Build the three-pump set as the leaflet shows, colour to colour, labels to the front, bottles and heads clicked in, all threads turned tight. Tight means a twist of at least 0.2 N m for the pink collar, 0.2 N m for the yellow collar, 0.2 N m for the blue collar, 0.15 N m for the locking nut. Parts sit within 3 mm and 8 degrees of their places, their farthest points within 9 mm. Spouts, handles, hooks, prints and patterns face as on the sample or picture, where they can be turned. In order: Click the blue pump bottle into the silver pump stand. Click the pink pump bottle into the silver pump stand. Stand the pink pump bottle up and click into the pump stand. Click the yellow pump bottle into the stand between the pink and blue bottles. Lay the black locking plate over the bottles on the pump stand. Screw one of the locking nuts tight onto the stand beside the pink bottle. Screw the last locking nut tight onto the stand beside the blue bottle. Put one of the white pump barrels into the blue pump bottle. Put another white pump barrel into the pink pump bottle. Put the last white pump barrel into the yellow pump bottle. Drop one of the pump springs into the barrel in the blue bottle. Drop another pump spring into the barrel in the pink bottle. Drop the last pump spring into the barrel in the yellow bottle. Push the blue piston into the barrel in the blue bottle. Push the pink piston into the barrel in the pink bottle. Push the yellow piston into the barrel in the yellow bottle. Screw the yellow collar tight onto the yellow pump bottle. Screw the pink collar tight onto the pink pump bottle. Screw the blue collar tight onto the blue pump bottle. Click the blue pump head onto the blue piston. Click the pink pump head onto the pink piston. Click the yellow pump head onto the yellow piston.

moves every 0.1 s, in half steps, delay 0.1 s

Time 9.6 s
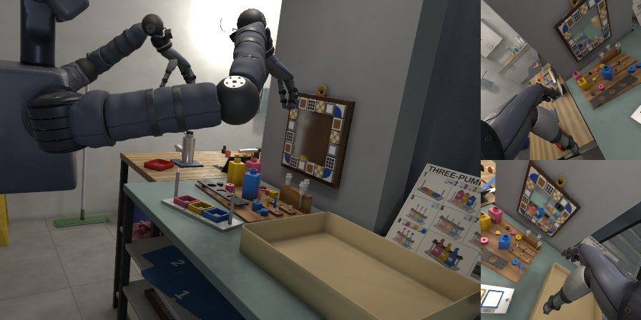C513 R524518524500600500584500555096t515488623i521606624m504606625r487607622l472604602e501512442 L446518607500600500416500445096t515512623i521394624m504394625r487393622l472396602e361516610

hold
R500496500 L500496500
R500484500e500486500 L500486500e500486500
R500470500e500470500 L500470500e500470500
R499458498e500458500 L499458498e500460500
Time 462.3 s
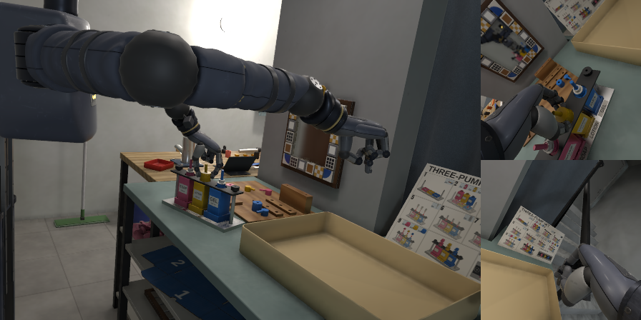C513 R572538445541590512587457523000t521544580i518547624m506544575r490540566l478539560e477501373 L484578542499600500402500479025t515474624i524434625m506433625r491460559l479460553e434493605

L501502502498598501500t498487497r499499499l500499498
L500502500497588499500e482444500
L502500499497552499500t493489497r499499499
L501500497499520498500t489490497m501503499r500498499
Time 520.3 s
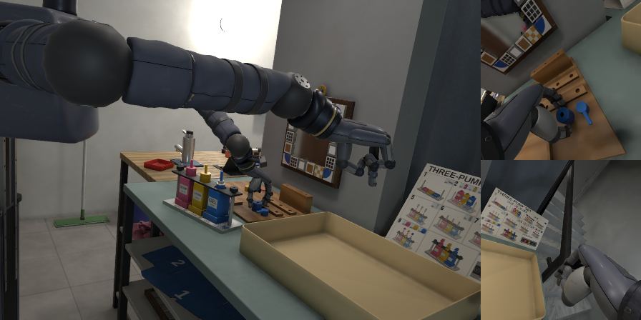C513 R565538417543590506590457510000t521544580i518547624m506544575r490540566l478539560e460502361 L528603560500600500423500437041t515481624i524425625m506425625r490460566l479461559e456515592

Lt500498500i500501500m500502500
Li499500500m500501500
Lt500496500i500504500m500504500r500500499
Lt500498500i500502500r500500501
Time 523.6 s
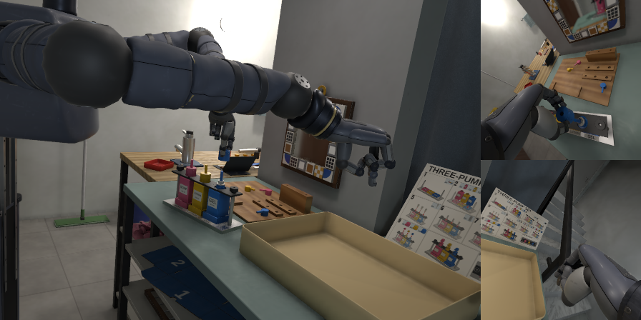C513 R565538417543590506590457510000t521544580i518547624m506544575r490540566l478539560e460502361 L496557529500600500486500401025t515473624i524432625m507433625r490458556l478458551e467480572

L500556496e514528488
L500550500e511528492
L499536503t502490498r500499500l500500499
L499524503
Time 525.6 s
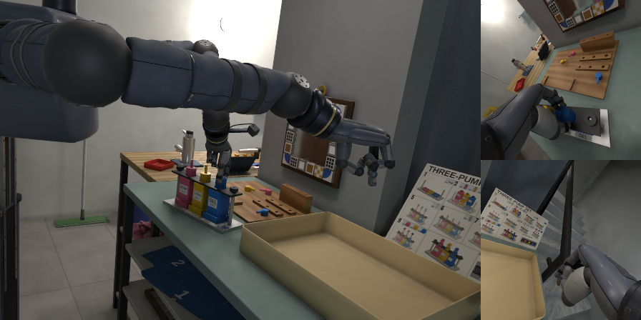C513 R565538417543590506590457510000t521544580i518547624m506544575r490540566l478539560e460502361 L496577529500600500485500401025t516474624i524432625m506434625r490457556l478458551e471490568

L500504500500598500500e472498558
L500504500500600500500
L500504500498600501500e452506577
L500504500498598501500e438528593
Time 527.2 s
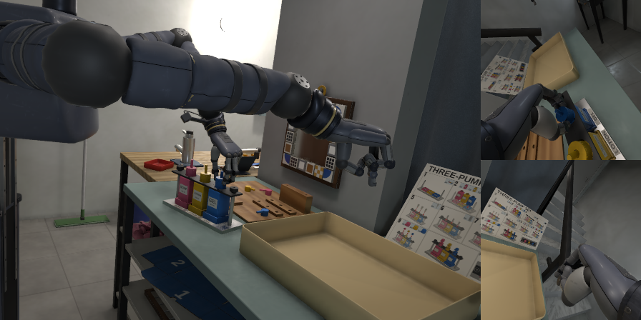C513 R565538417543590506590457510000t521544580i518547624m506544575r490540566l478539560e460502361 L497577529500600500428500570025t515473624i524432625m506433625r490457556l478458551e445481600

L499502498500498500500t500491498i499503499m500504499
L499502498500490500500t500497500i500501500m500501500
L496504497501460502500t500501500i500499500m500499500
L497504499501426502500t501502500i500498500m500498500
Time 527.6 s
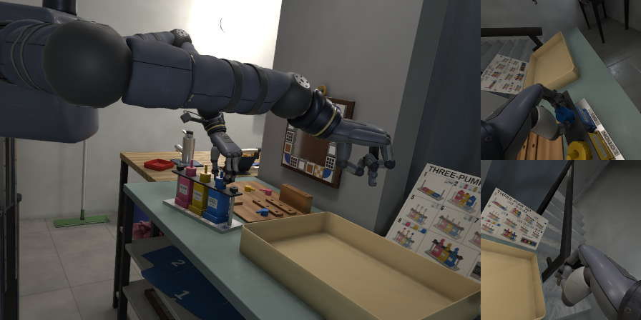C513 R565538417543590506590457510000t521544580i518547624m506544575r490540566l478539560e460502361 L497577529500600500426500567026t515474624i523432625m506433625r490457556l478458551e444482601

L501502502500404500500t502503500i500496500m500497500
L501500502499396498500t501504500i500495500m500496500
L502498499501396497500t500504500m500496500r500501504l500501501e561536452
L502498499502396499500l501502505
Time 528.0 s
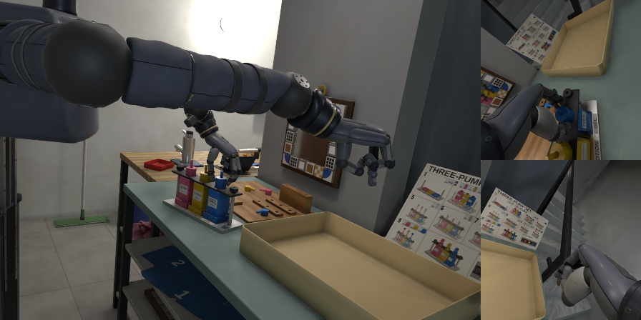C513 R565538417543590506590457510000t521544580i518547624m506544575r490540566l478539560e460502361 L496578529499600500401499510033t515477624i524428625m506429625r490457556l478458551e446498602

L502500499502396499500r500503504l501501504e572526431
L499500498500396500500r500501505l501501506e568514424
L499498498500396500500r500501505
L500498500503396501500r500500504l500501504e546526433
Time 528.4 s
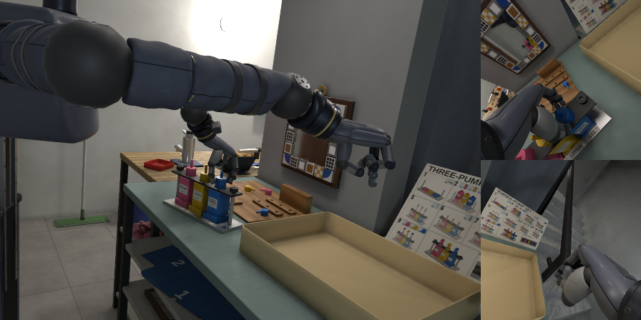C513 R565538417542590506590457510000t521544580i518547624m506544575r490540566l478539560e460502361 L497578529500600499416500446038t515480624i524426625m506426625r490460561l478460555e460503588

L498502501503398501500l500500502e542500433
Re502500499 L499500498501402502500r500500501e537462433
L501498497500432500500e524462451
L500498500502472499500
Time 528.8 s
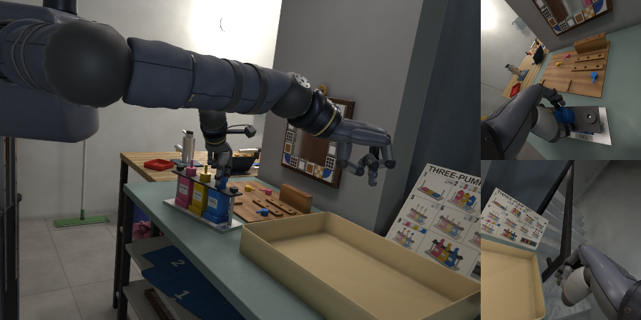C513 R565538417542590506590457510000t521544580i518547624m506544575r490540566l478539560e460502361 L496578529500600499486499401038t515480624i524426625m506426625r490460566l478461559e469502574

hold
hold
L500498500498500501500
hold
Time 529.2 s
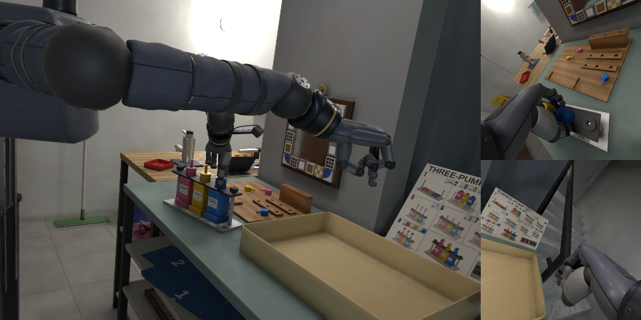C513 R565538417543590506590457510000t521544580i518547624m506544575r490540566l478539560e460502361 L496577529500600500498500400038t515480624i524426625m506426625r490460566l478461559e470500572

Lt500495500i500504500m500504500
L500502500500504500500
L500502500500506500500i500504500m500504500
L500500500500506500500t500496500i500504500m500504500
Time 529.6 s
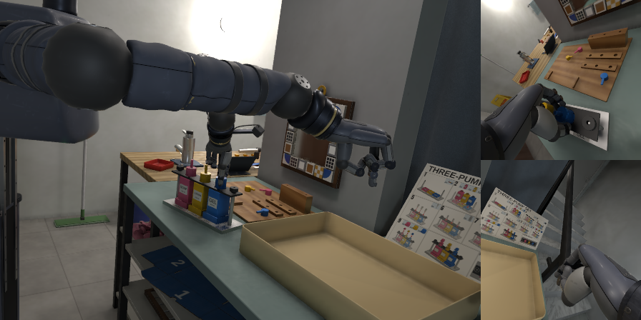C513 R565538417542590506590457510000t521544580i518547624m506544575r490540566l478539560e460502361 L497577528500600500497500400032t515477624i524429625m506429625r490460566l478461559e470500572

L500500500500520500500t500498500i500501500m500501500
L500500500500556500500t501493498i500503499m500502499r500500498l501500498
L500500500500588500500t501488497i499505499m500505498r500500497e482468530
Re500496500 L499500503499600498500t501487497i499505499r500500497l501499497
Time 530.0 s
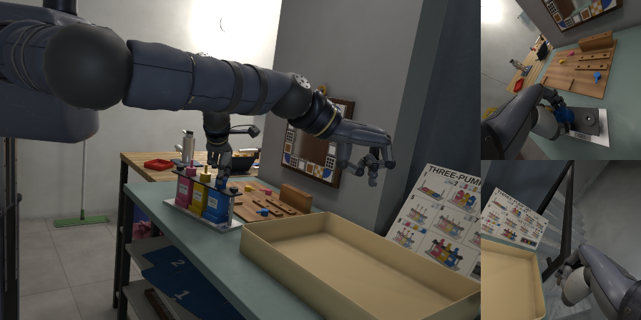C513 R566538417542590506590457510000t521544580i518547624m506544575r490540566l478539560e460502361 L497578528500600500477500403027t515474624i524432625m506432625r490460565l478461559e469499574

L499498503499602498500i499506499m500506498r500500497
L501500502500600500500t500487497r500500497l501500498e456472562
L501500502500600500500r500500497l500500498e443488573
L500500500500602500500r500500497l500500498e428508587
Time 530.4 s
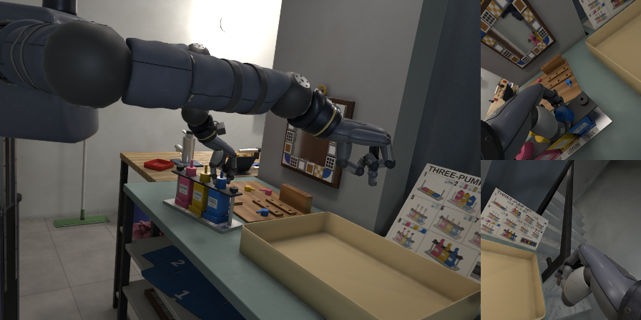C513 R565538417543590506590457510000t521544580i518547624m506544575r490540566l478539560e460502361 L497578529500600500416500445025t516473624i523433625m506433624r490460562l479460556e462491585

L500500500499602498500e422518584
L501500502499602498500t499487497r500499497l500499498
L501500502500600500500
L500500500500594500500e475446509
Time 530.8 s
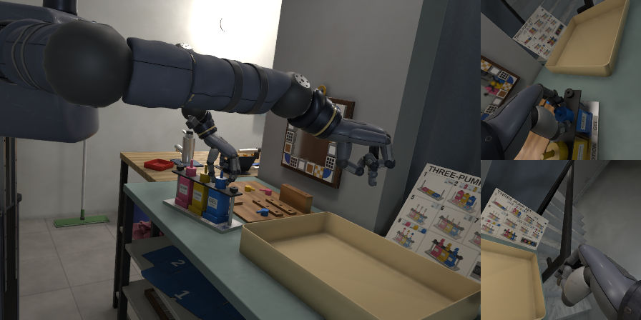C513 R565538418543590506590457510000t521544580i518547624m506544575r490540566l478539560e460502361 L496578529500600500402500519025t516473624i523433625m506432624r490460559l479460553e447492601

L502500499498584501500m500506499r500499499l500499498
L503500501497550499500
hold
L502500499500502500500r499499499
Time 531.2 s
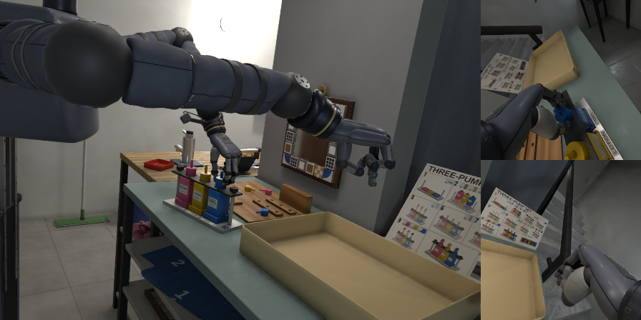C513 R565538417542590506590457510000t521544580i518547624m506544575r490540566l478539560e460502361 L496578529500600500428500569025t515473624i523433625m506433625r490458557l478458551e446480599

hold
L502500499t499488497i500505499r500499499
Lt499491498i500504499m500504499
L502500499500498500500t500497500i500501500m500501500
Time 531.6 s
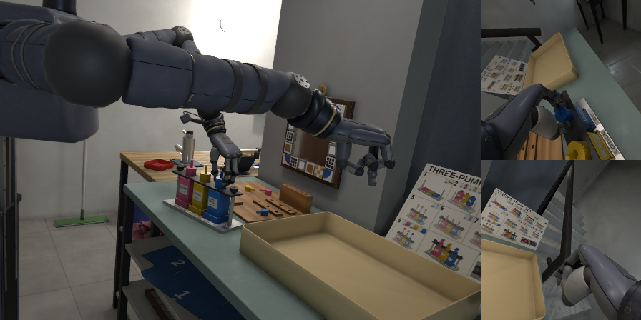C513 R565538417543590506590457510000t521544580i518547624m506544575r490540566l478539560e460502361 L496578529500600500428500570025t515473624i524433625m506433625r490457556l478458551e446479598

L502500499500490500500t500501500i499499500m500499500r500501500
L499502498500460500500t500501500i499497500m500498500
L500502500500430500500t500502500i500496500m500496500
L501500502500410500500t501503500i500495500m500495500
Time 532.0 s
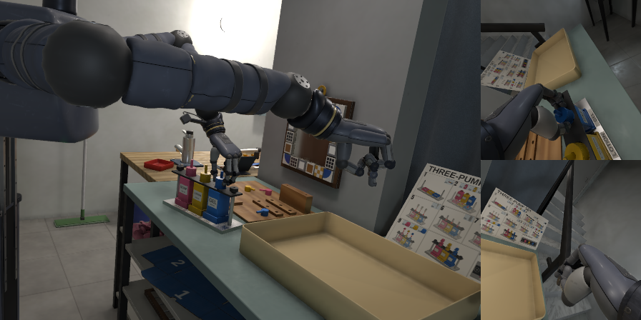C513 R565538417543590506590457510000t521544580i518547624m506544575r490540566l478539560e460502361 L496578528500600500420500560029t514476625i523432625m506432625r490458556l478458551e444485602

L502498499499400498500t501504500m500496500r500502503l501502502
L501498497499396498500r500501506l501502505e556536457
L501498497500396500500i500499500r500501505l500501504
L502500499502396499500l500499504e571526429
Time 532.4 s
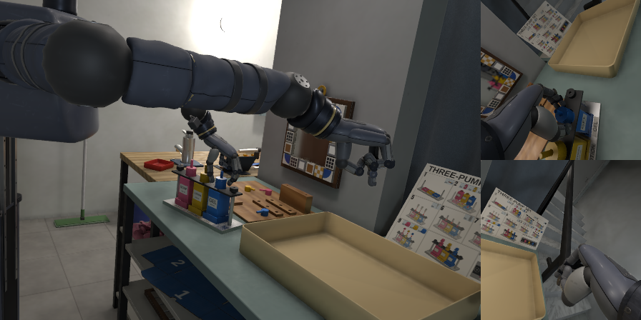C513 R565538417543590506590457510000t521544580i518547624m506544575r490540566l478539560e460502361 L497578529500600499400500493037t515479625i523427625m506427625r490460559l479460553e450498599

L500502500503396501500r500499504l500501504e569518421
L497500499501398502500l501501504e559514424
L499498498501398502500r500500502
L497502499501398502500r500500502e537520438
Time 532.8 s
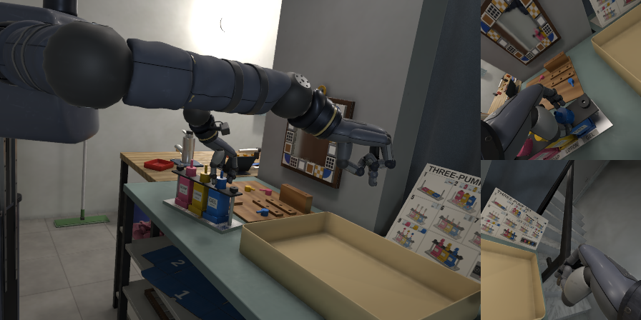C513 R566538417543590506590457510000t521544580i518547624m506544575r490540566l478539560e460502361 L497578529500600499433500425038t515480625i523427625m506426625r490459564l479461558e463503584

L497502499501398502500r500501501
L499498498502428499500
L500500500502470499500
L500500500500494500500
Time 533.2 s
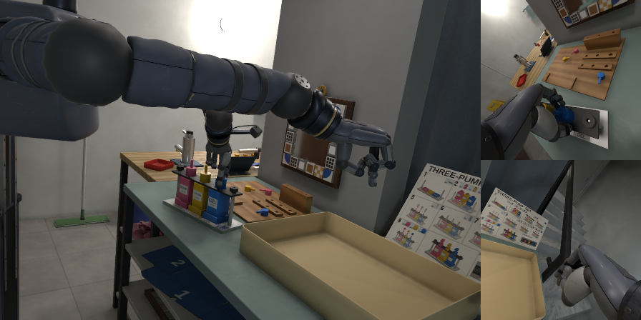C513 R565538417542590506590457510000t521544580i518547624m506544575r490540566l478539560e460501361 L496578528500600500496500400038t515480625i523427625m506426625r490460566l479461559e469508574

L498500501
Lt500497500i500501500m500502500
L501500502500502500500t500494500i500504500m500505500
L502500504500504500500t500494500m500505500e501484502
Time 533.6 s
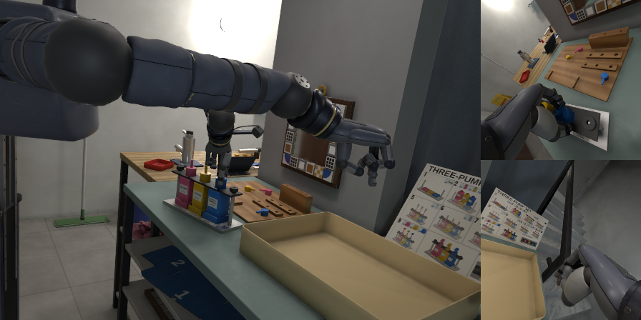C513 R565538417543590506590457510000t521544580i518547624m506544575r490540566l478539560e460501361 L496578528500600500499500400038t515479625i523427625m506427625r490460566l479461559e469508574

L500500504500506500500t500495500i500505500m500505500
L499498503500508500500t500498499i501500500m500501500
L499498503500534500500t500493498i500501499m500501499l500500499
L501500502500572500500t501488497i500503499m500503498r500500497l500500498
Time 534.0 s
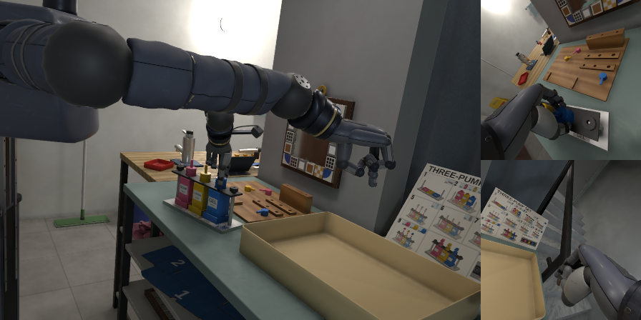C513 R565538417543590506590457510000t521544580i518547624m506544575r490540566l478539560e460502361 L497578529500600500494500400029t515476625i523432625m506432625r490460566l479461559e469506574

L498500501500596500500t501484496i499505499m500505498l501500497e478466541
L499500503500602500500r500500497
L499500503500602500500t499486496i499504499m500506498r500500497l501499497e459464560
L500500504499602498500r500500497
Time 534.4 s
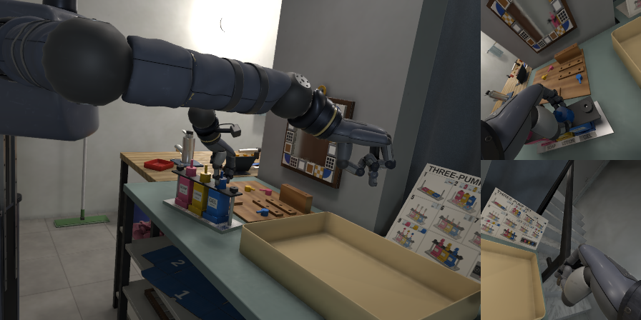C513 R565538417543590506590457510000t521544580i518547624m506544575r490540566l478539560e460501361 L497578529500600500437500423026t517474624i523433625m506433624r490460563l479461557e465500582

L500500504499602498500r500500497l500500498e437470574
L499500503500604500500t498486497i500504499m500505499r500500497l500500498
L499500503500604500500
L501500502500602500500
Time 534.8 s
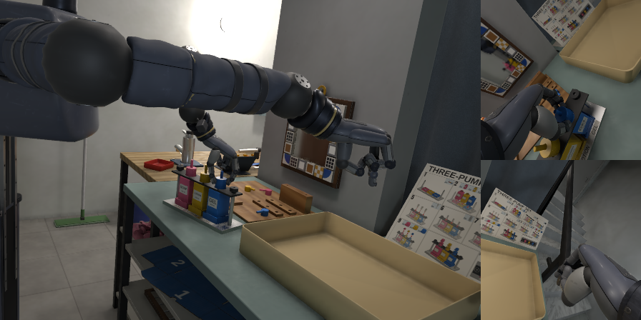C513 R565538417543590506590457510000t521544580i518547624m506544575r490540566l478539560e460501361 L496578529500600500401500487025t517473624i523433625m506433624r491460559l479460554e453494596

L501500502500598500500t497487497m500506498r499499498l500499498e458460528
L500502500498594501500e490430494
L503500501497574499500
L504498503497538499500t498488497i499505499m500507498r500498499l500499499
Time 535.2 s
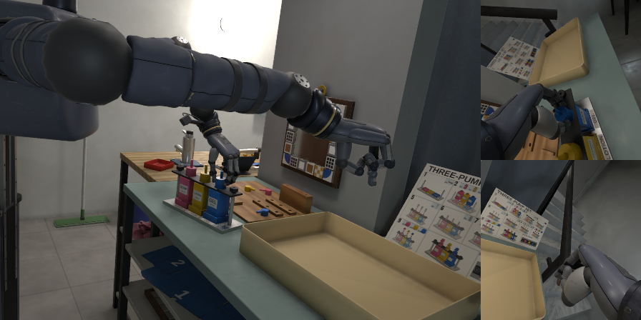C513 R565538417543590506590457510000t521544580i518547624m506544575r490540566l478539560e460501361 L496578529499600501418499557025t516472624i524432625m506432625r490459557l479459551e445485601

hold
hold
hold
L503500501499498498500t499493498i500503499m500504499
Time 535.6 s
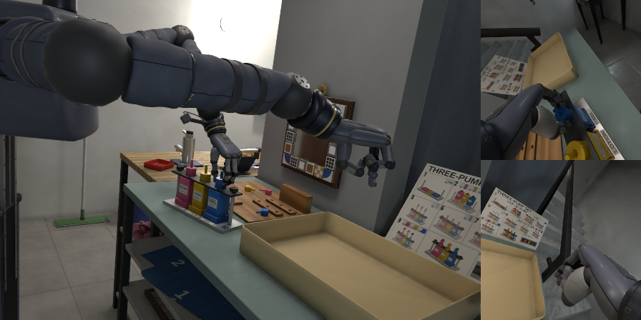C513 R565538417543590506590457510000t521544580i518547624m506544575r490540566l478539560e460501361 L496578529500600500428500570025t516473624i524433625m506432625r490458556l478458551e446479598

L503500501500490500500t500499500i500501500m500501500
L500500500501460502500t500501500i500499500m500499500
L500502500500428500500t500502500i500497500m500497500
L502500504499408498500t501503500i500495500m500496500
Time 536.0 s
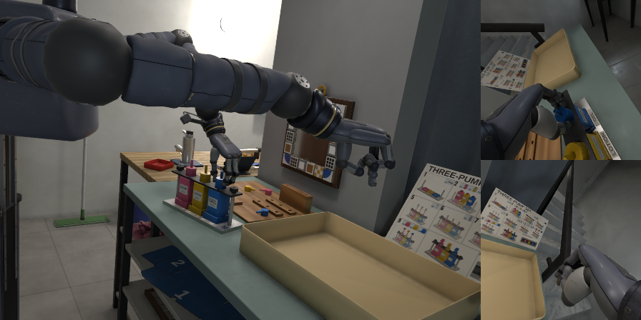C513 R565538417543590506590457510000t521544580i518547624m506544575r490540566l478539560e460501361 L496578529500600500424500565027t516474625i524432625m506432625r490458556l478458551e445485601

L504498503502400499500t500506500i500494500m500495500r500501502l500501501
L502498499502398499500m500497500r500501504l500501503e558532456
L500500496500398500500t499503500i500499501l501502506
L500500496500398500500r500501506e569528430
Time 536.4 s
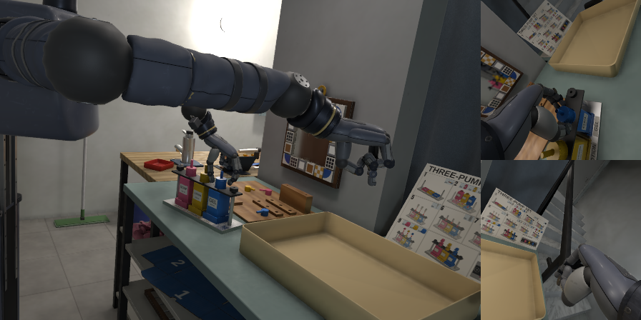C513 R565538418543590506590457510000t521544580i518547624m506544575r490540566l478539560e460501361 L497578530500600500400500502037t516479625i524427625m506427625r490458557l478459551e450498599

L499502498501398502500l500500502e569518421
L500502500503398501500r500501505l500500502
L499500498503398501500r500500502l500501502e547530430
L498502496501398502500r500500502l501501503e539516437
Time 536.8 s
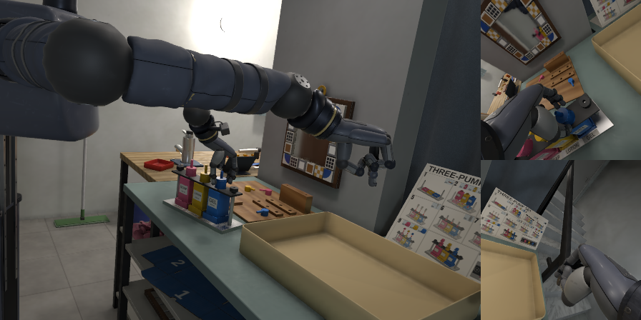C513 R565538417543590506590457510000t521544580i518547624m506544575r490540566l478539560e460501361 L497578529501600499433500425039t515481625i524427626m506426625r490460564l478460557e463504585

L499502498501400502500e538476435
L499500498501428502500e526466455
L500496500500468500500
L498498501
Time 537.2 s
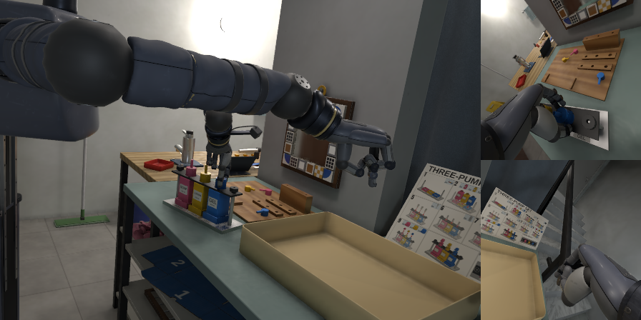C513 R566538417542590506590457510000t521544580i518547624m506544575r490540566l478539560e460501361 L497578529500600500495500400039t515481625i524427626m506426625r490460566l479461559e470502573

hold
Lt500497500i500503500m500501500
L502500499500502500500t500494500i500506500m500505500
L502500499500504500500t500494500i500506500
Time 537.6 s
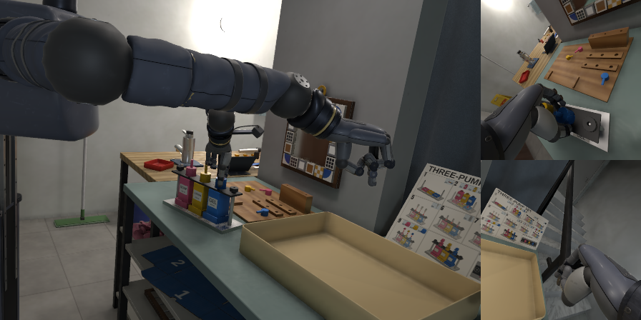C513 R565538418543590506590457510000t521544580i518547624m506544575r490540566l478539560e460501361 L496578529500600500498500400038t515480625i524427626m506426625r490460566l479461559e470502572

L500500500500506500500t500495500i500504500m500505500
L498500501500508500500t500498499m499500500
L498500501500532500500t500493498i499503499m500501499r500500499l500500499
L501500502500568500500t501488497i499506498m500503498r500500497l500500498e489472522
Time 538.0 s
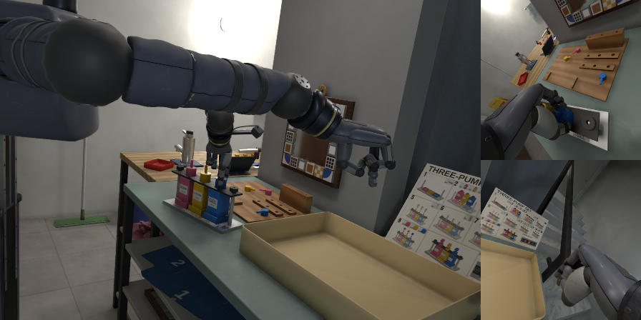C513 R565538417542590506590457510000t521544580i518547624m506544575r490540566l478539560e460501361 L497578529500600500494500400028t515476625i524433626m506432625r490460566l479461559e470501573

L499500503500590500500t500486497i499507498m500505499l501500497
L499500503500596500500m500504499r500500497
L499500503499598498500t500486496m500504499r500500497l501499497e463470553
L499500503499598498500r500500497
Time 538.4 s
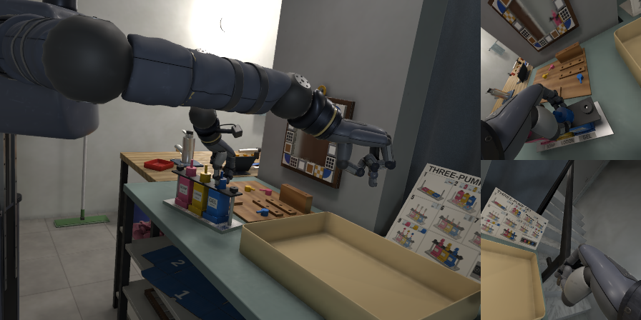C513 R565538417543590506590457510000t521544580i518547624m506544575r490540566l478539560e460500361 L497578529500600500439500421025t516474624i524434625m506433624r490460563l479461557e466496580

L499500503500596500500m500504499r500500497l500500498
L499500503500596500500r500500497l500500498e433502578
L499500503500598500500e423520581
L499500503499598498500
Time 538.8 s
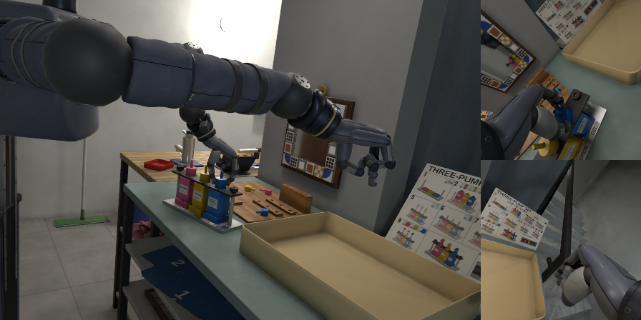C513 R565538417542590506590457510000t521544580i518547624m506544575r490540566l478539560e460501361 L497578529500600500402500481025t516474624i524434625m506433624r491460559l479461554e455492594

L502500504497598499500t499487497i499507498r499499498l500499499e448474539
L501500502498596501500
L501500502499568498500
L504498503499528498500t499488497i499508498m500506498r500499499l500499499
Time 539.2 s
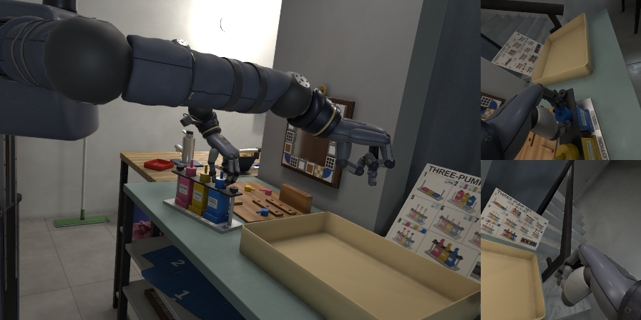C513 R565538417543590506590457510000t521544580i518547624m506544575r490540566l478539560e460501361 L496578529499600500414499551025t516473624i524433625m506432625r490459557l479460552e444488602

hold
hold
Lt499489497i499507498m500504498r500499499
L501500502500490500500t499495499i500503499m500502499
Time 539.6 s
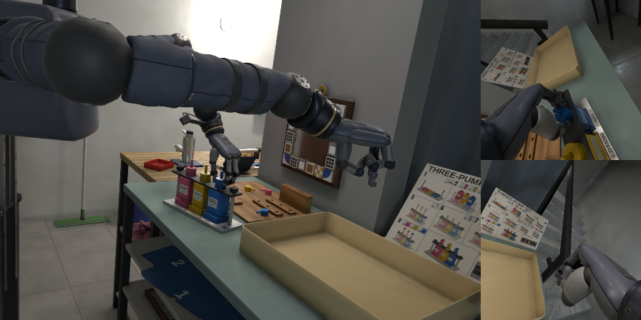C513 R565538417543590506590457510000t521544580i518547624m506544575r490540566l478539560e460501361 L496578529500600500421500561025t516473624i524434625m506433625r490459557l478459551e444485602

L500500500500456500500t500501500i500499500m500499500r500501500
L501500502500422500500t500502500i500498500m500498500r500501501
L502500504500402500500t501503500i500497500m500497500
L503500501500392500500t501504500i500496500m500497500e556540460
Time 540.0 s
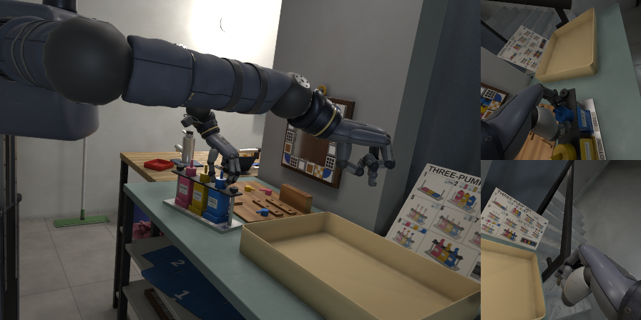C513 R565538417543590506590457510000t521544580i518547624m506544575r490540566l478539560e460501361 L496578529500600500403500526029t516475624i524432625m506431624r490459557l478459551e444493603

L502500499500388500500t500504500i499495500m500497500r500500502l500501501
L502500499502388499500r500501506l501502505e572532431
L500500500502390499500t499502500m500498500l500501504e571520420
L498500501501390502500m500499501r500500503
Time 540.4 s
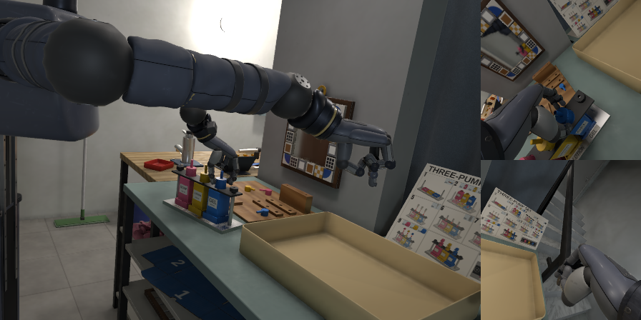C513 R566538417543590506590457510000t521544580i518547624m506544575r490540566l478539560e460501361 L497578529500600499416500446037t516479624i524426625m506427624r490460561l479460554e457502592

L498500501501388502500r500500502l500500502e547528430
L497500499501390502500r500500502e541508431
L499500498501422502500r500500502e529486448
L500500500501466502500r500500502l500500502
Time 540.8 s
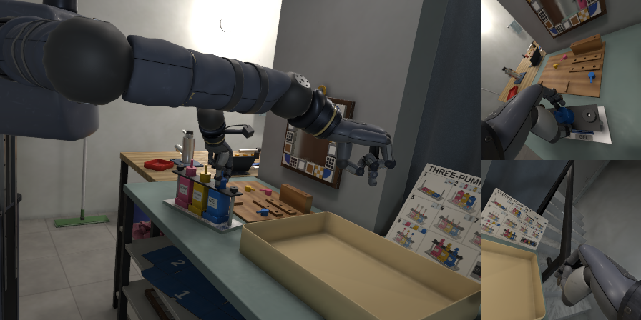C513 R565538417543590506590457510000t521544580i518547624m506544575r490540566l478539560e460501361 L497578529501600499472499404039t515480624i524426625m506426625r490460564l478460557e467506577

Lr500500502
hold
Ll501500501
hold
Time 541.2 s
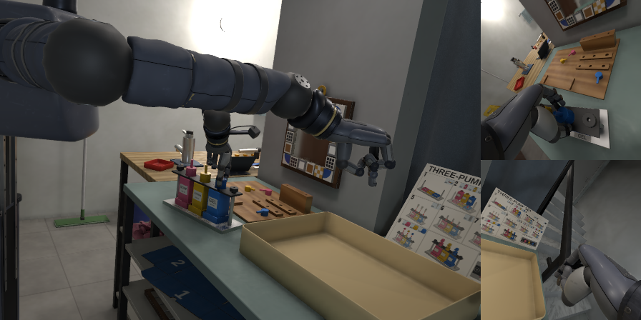C513 R565538417543590506590457510000t521544580i518547624m506544575r490540566l478539560e460501361 L497578529500600500487500401039t515480624i524426625m506426625r490460566l478460559e469504574

Lt500496500i500505500m500505500
L499500498500504500500
Lt500496500m500505500
L500500500500504500500t500496500i500505500m500505500
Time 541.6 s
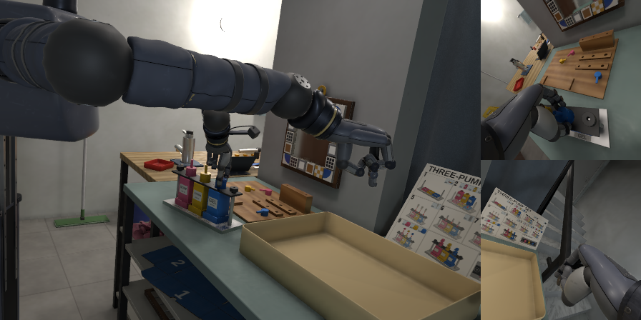C513 R565538417542590506590457510000t521544580i518547624m506544575r490540566l478539560e460501361 L497578529500600500485500401031t515477624i524431625m506431625r490460566l479460559e469504575

L500500500500506500500
L500500500500506500500t500499500i500501500m500501499
L500502500500506500500t501488497i499504498m500506497r500500498l500500499
L500506500500506500500t502478494i499510497m499510496r500500497l500500497
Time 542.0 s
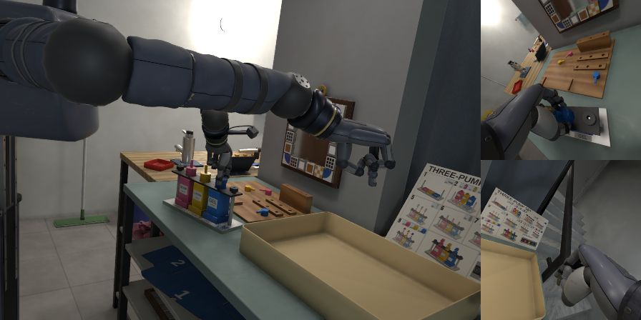C513 R565538417543590506590457510000t521544580i518547624m506544575r490540566l478539560e460501361 L497578529500600500481500402028t516476624i524432625m506433625r490460566l479460559e469504575

L500510500500506500500t502473491i498512496m499513495
L500514500500504500500r500500497l501500498
L500518500500516500500t502474491i498513496m500513495r500500497l501499498
L501518502500550500500r500500497l500499498e492486515
